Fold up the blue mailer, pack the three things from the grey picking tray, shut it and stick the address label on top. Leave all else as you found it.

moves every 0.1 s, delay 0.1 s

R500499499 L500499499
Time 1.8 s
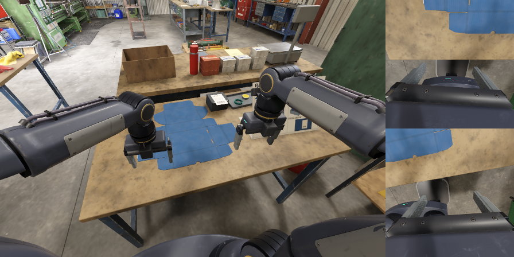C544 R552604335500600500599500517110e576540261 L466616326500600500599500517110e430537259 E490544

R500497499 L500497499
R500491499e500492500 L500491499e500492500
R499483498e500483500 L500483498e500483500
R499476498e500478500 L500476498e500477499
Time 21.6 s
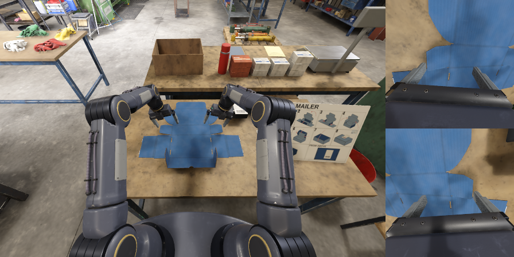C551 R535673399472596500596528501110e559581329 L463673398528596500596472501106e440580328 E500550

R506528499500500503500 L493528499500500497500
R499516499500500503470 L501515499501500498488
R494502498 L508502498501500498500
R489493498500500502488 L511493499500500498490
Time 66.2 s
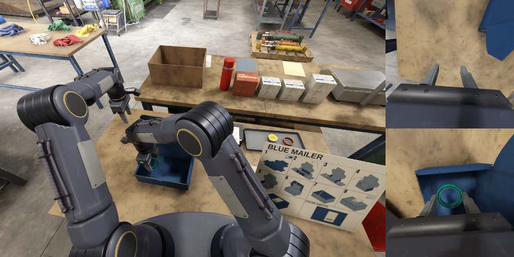C551 R454671335501600499518501598057e504565300 L420644386500600500499500400050e427560311 E500550

R502537500501500501516
R501519500
R502507499
R501499499500500500500
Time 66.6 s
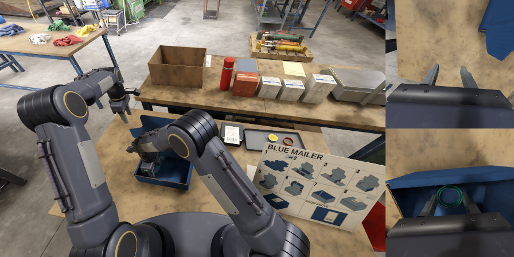C551 R454684335500600500518500598071e501571303 L420644386500600500499500400050e427560311 E500550

hold
R501499499
hold
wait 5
R501472499
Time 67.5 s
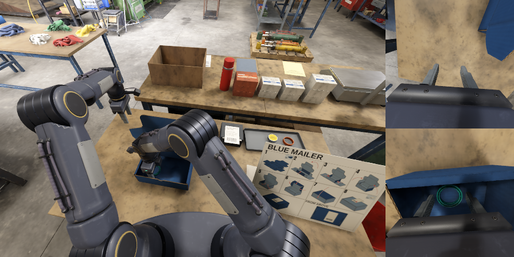C551 R454684335500600500518500598073e501571303 L420644386500600500499500400050e427560311 E500550

R503447499
R509439498
R518449495
R534462492
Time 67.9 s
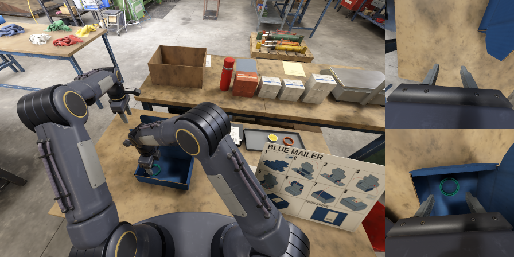C551 R457665334500600500518500598073e510558298 L420644386500600500499500400050e427560312 E500550

R549474489500500500497
R562485487e541471486
R566491485
R570493484
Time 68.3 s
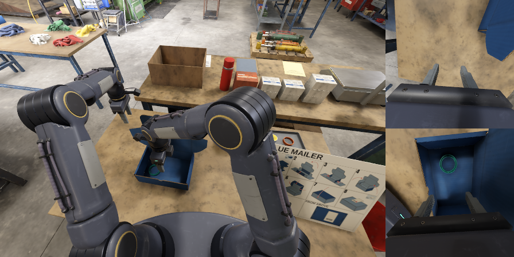C551 R477656330499600500518500598071e527545291 L420644386500600500499500400050e427560312 E500550

R569494484
R571494484
R570494485
R566493490
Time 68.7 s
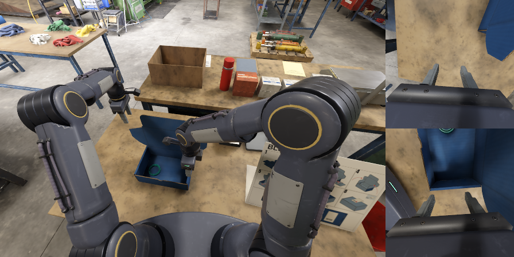C551 R509653323499600500518500598070e548538284 L419644386500600500499500400050e427560312 E500550

R561492498500500499497
R552490515
R540489532
R532489548
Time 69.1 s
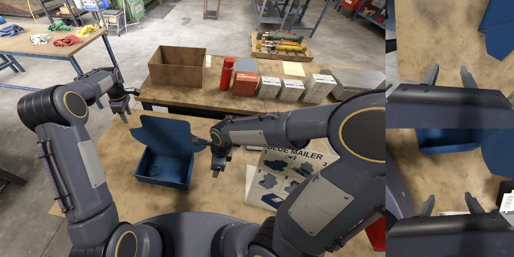C551 R530649328500600500518500598068e561537279 L419644386500600500499500400050e427560312 E500550

R528490555
R533494554500499500500
R542499547500497500500e504512526
R552504538500496500500
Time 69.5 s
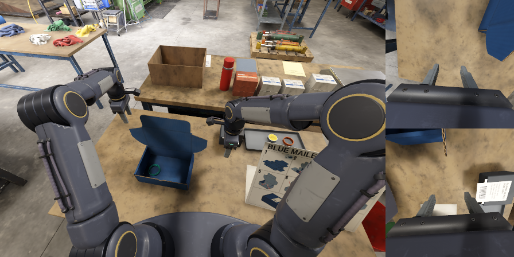C551 R542647347500600499517501599067e563541289 L419644386500600500499500400050e427560311 E500550

R559508533501496500500
R564511529501496500500
R565511528501495500500
R563511527501495500500
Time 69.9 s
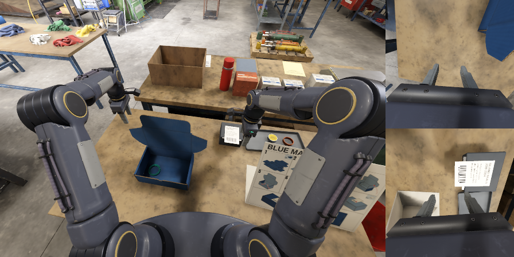C551 R567651360499600499511501599067e570548297 L419644386500600500499500400050e427560311 E500550

R564511528501495499500
R563511528500495499500
R561512527500496500500
R556515525501497500500
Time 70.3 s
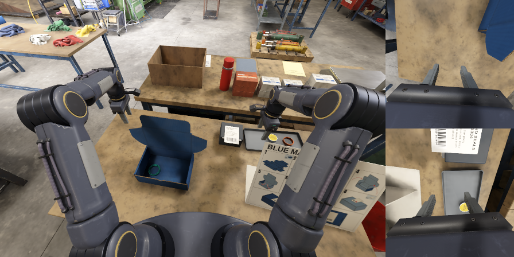C551 R597656374500600499503501600067e580559307 L419644386500600500499500400050e427560311 E500550

R549519522501497500500
R542524518
R534526514
R519517508
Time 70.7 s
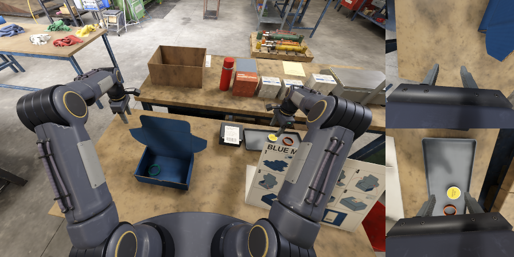C551 R613664381499600499500501600067e588575315 L419644386500600500499500400050e426560311 E500550

hold
hold
R499498499
R500502500
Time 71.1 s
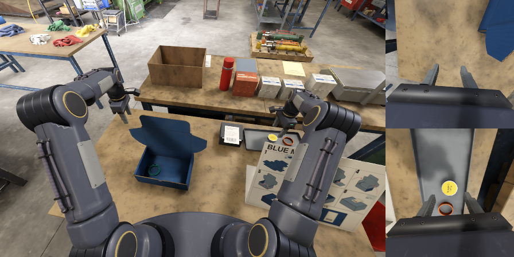C551 R617667382500600500500500600067e589577316 L419644386500600500499500400050e427560311 E500550

R501516500
R502532499
R502540499
R501536499500500500460e499522511
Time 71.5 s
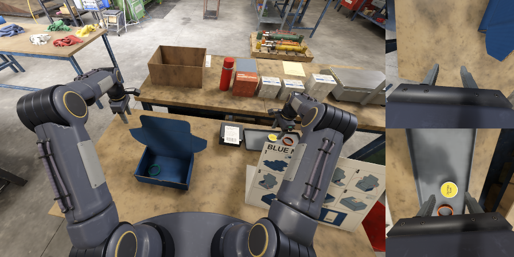C551 R617676382500600499500501600067e590583319 L419644386500600500499500400050e426560311 E500550

R500523499501500500460e498514508
R499508500501500499460e499506503
Re500502501
R500500498500500500500
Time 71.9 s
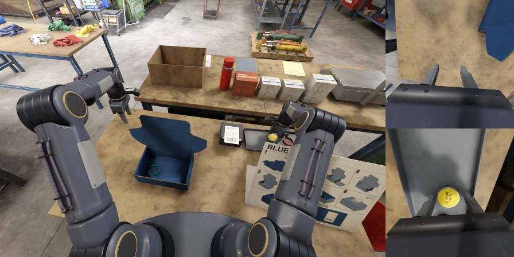C551 R617684383500600500501500600064e590586320 L419644386500600500499500400050e426560311 E500550

R500499499500500500460
R500500499500500500490
R499500499500500500490
R499500499500500500490
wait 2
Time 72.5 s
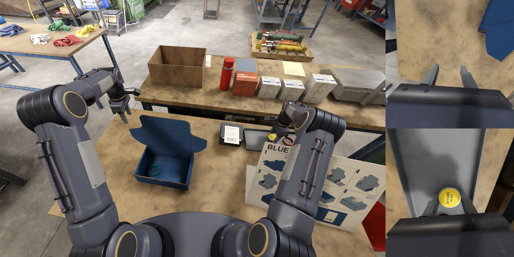C551 R617684383500600500501500600050e590586320 L419644386500600500499500400050e426560311 E500550

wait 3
R500473499
R499447498
R493436496
R484446492500501500500
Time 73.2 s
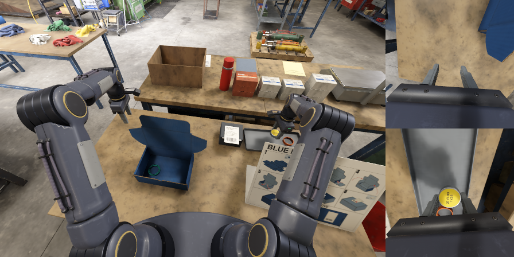C551 R616668382500600500501500600050e588576316 L419644386500600500499500400050e426560311 E500550

R471458486500502500500
R457469480500503500500
R445481475499503500500
R439486472499504500500
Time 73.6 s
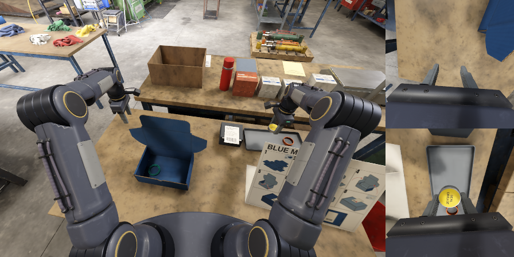C551 R600655375501600500504500600050e581560307 L419644386500600500499500400050e427560311 E500550

R435488470500504501500
R436489470500504501500e475473479
R436489470499504501500
R435489470499504500500
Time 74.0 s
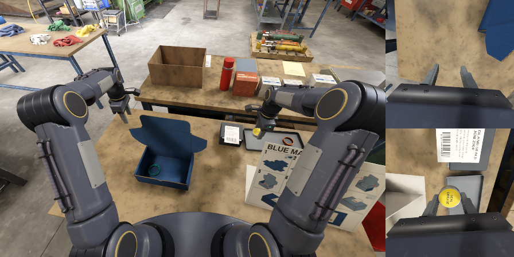C551 R574651363500600500510500599050e571548298 L419644386500600500499500400050e427560311 E500550

R436489471500504500500
R437490470500504500500
R440492467500504500500
R446495461499503500500
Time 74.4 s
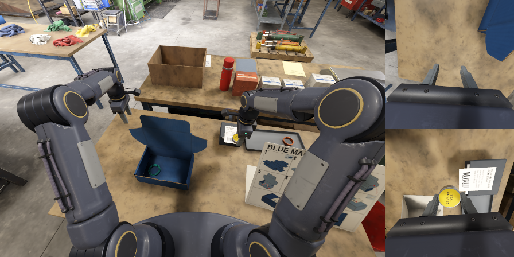C551 R545647349501600501517499599050e563542290 L419644386500600500499500400050e427560311 E500550

R458500453499502501500
R467504447500502501500
R472508445
R471511449
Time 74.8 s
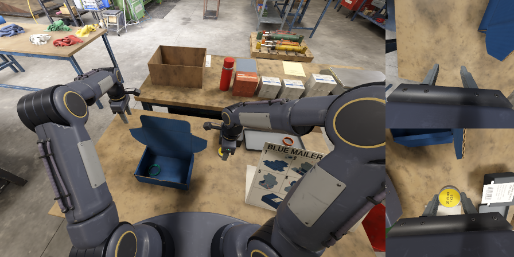C551 R530649329500600501519499598050e561537280 L419644386500600500499500400050e427560312 E500550

R463511463
R452509480
R442507498e457506518
R435505509
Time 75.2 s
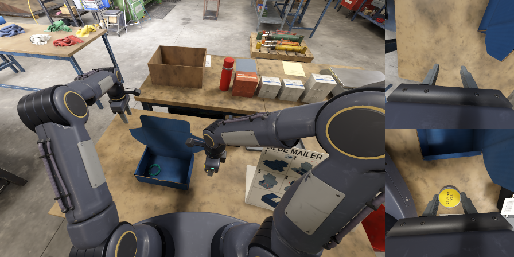C551 R513652322500600500519500598050e550537282 L419644386500600500499500400050e427560312 E500550

R431505514
R432505514
R434507515
R439510514
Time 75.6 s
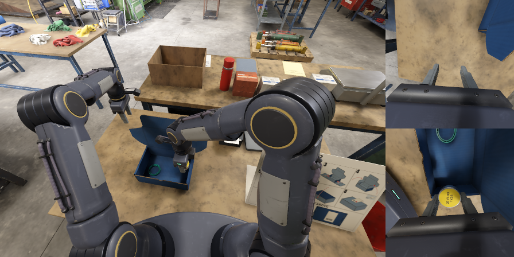C551 R482656329500600500519500598050e530544291 L420644386500600500499500400050e427560312 E500550

R451520511
R464532508
R483545504
R494552502
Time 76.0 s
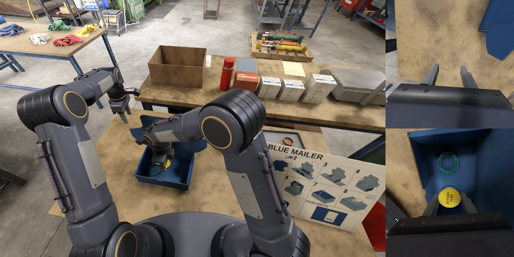C551 R469668332500600500519500598050e515555298 L420644386500600500499500400050e427560311 E500550

R500548500
R502538500500500500516
R502521500
hold
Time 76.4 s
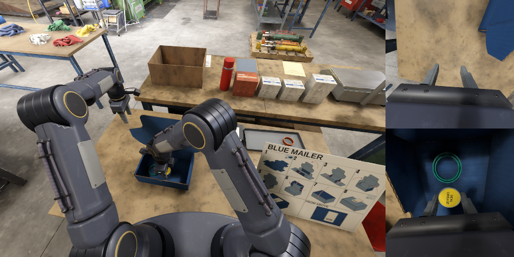C551 R469684332500600499519501598052e509564303 L420644386500600500499500400050e427560311 E500550

R501500499
hold
hold
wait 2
R501472499
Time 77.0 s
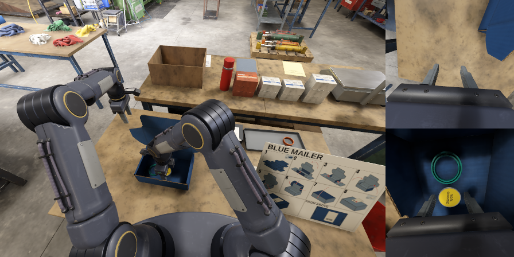C551 R469684332500600500519500598066e509564303 L420644386500600500499500400050e427560311 E500550

R502446499e519470482
R508437498
R519448495500500500503
R535462492
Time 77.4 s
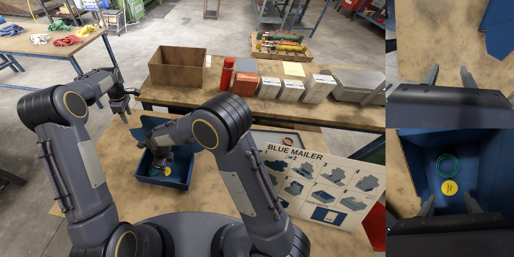C551 R471665332500600500519500598066e519551296 L420644386500600500499500400050e427560312 E500550

R550474488500500500506
R562484485
R568489484500500500508
R570492484
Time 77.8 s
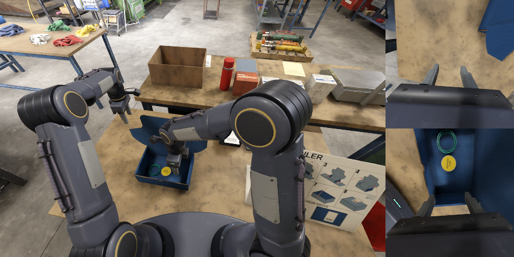C551 R492655327499600500519500598074e538541288 L420644386500600500499500400050e427560312 E500550

R571493484
R567492490
R561491499500500499503
R551490517
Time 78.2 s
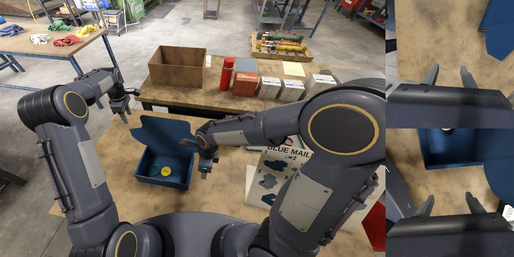C551 R522652322499600501519500598077e557537280 L419644386500600500499500400050e427560312 E500550

R539489534
R531488549
R530489555499499500500e499510524
R536494549500498500500
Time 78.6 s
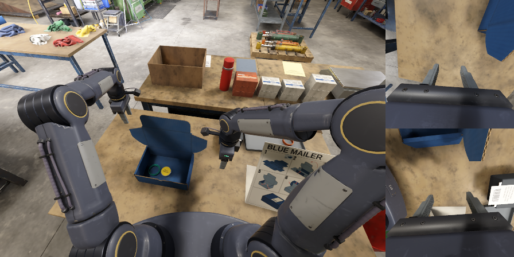C551 R536648337500600500518500598077e561539284 L419644386500600500499500400050e427560312 E500550

R546499540
R558504531501497499500
R565507524500496500500
R567509520500496500500
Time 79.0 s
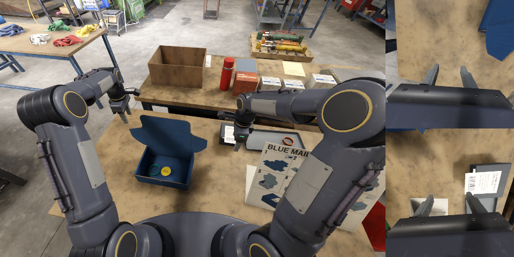C551 R556648353500600500514500599077e567543291 L419644386500600500499500400050e427560311 E500550

R567509520501496500500
R568509520501496500500
R567509519501496500500
R568509519501496499500
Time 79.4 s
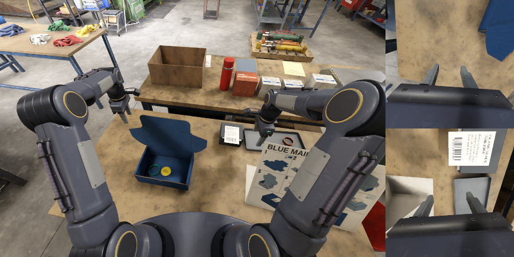C551 R588652362499600500508500600077e577550298 L419644386500600500499500400050e427560311 E500550

R568509520500496499500
R568509520500496500500
R566510520501497500500
R561514518501497500500e522539522
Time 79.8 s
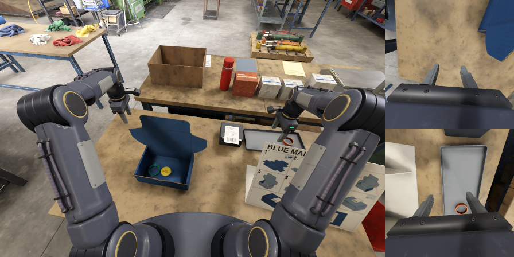C551 R612656369499600499503501600077e588563306 L419644386500600500499500400050e427560311 E500550

R553518516
R544523513
R537526510
R520517506
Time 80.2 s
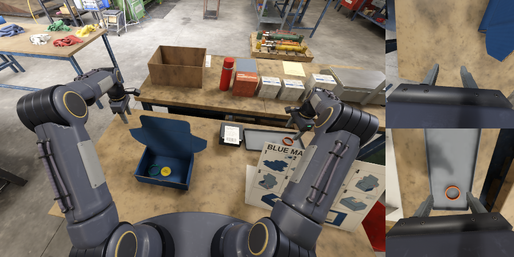C551 R635666376499600499501501600077e596581314 L419644386500600500499500400050e426560311 E500550

R506506502
R499498500501499499500
hold
hold
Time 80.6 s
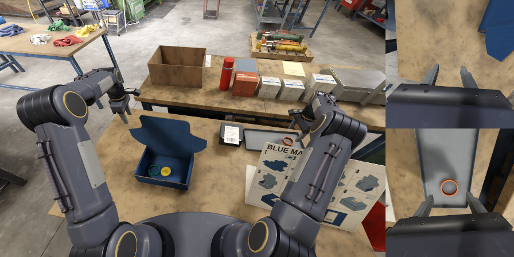C551 R637667377500600500500500600077e597583314 L419644386500600500499500400050e426560311 E500550

hold
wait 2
R498498500
hold
hold
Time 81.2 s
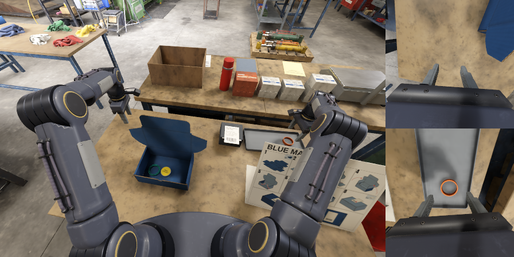C551 R637667377500600500500500600077e597583314 L419644386500600500499500400050e426560311 E500550

hold
R501517498
R502533499
R502542499
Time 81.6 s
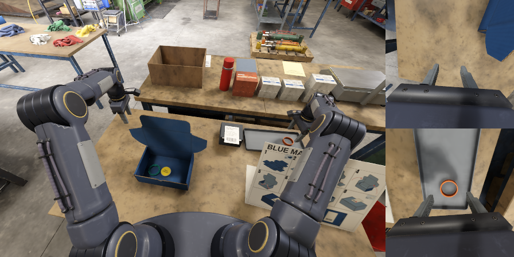C551 R637674377500600500500500600077e598587316 L419644386500600500499500400050e426560311 E500550

R501535499500501500460
R500522498500500500460
R500509499501500500460
R500501499501500499460
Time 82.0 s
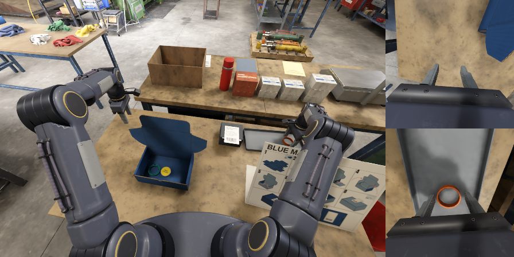C551 R638684377499600500500500600056e599593317 L419644386500600500499500400050e426560311 E500550

R499499499500500500460
R499499499500500500490
R500499499500500500490
R500499499500500500490
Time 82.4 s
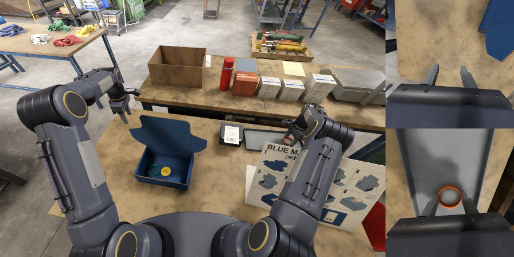C551 R638684377500600500500500600053e599593317 L419644386500600500499500400050e426560311 E500550

hold
hold
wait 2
R499472499
R498446499
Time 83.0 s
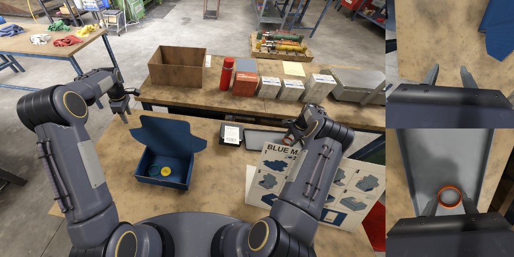C551 R638684377499600500500500600053e599591317 L419644386500600500499500400050e426560311 E500550

R492435497
R482447493500501500500
R468460489500502500500
R453471485500503500500
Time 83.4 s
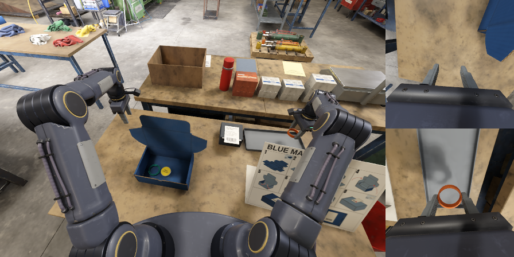C551 R633661376500600501501499600053e594574311 L419644386500600500499500400050e426560311 E500550

R440482481499503500500
R434487479499503500500
R431490478499503500500e470465482
R431490478500503500500e471470482
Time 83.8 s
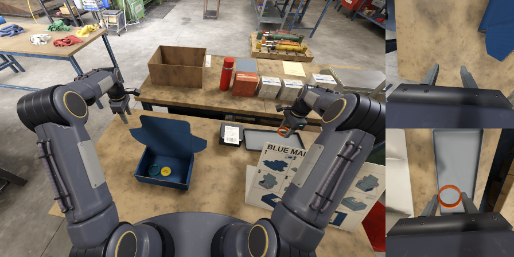C551 R605653368500600500506500600053e583557302 L419644386500600500499500400050e426560311 E500550

R431490478500504500500e473475482
R432491478500504501500e476479483
R431491478499503501500
R431491479499503500500
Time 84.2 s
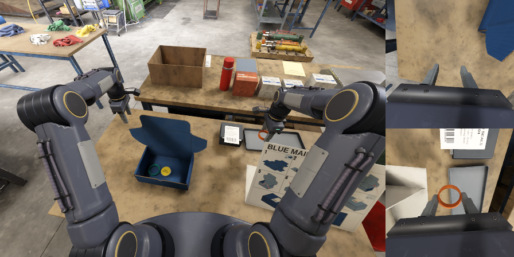C551 R577650359500600500511500599053e572547295 L419644386500600500499500400050e427560311 E500550

R431490478500504500500
R433491478500504500500
R437493475500503501500
R443496470499502501500
